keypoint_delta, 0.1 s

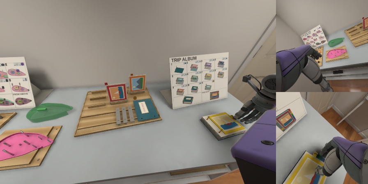R 499 395 292, -41 91 -10, 88 42 21, 40, tips 15 19 124, 21 74 125, 4 75 125, -12 75 121. L -423 88 -107, 0 100 0, 49 0 -87, 96, tips 15 12 123, 21 -106 124, 4 -106 125, -13 -107 122. Base. Head -29 39. Camera 450, 0 63 78, 100 0 0

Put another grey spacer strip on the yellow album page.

R499494500525518505539505509t500500500i500500500m500500500r500500500 B500500500
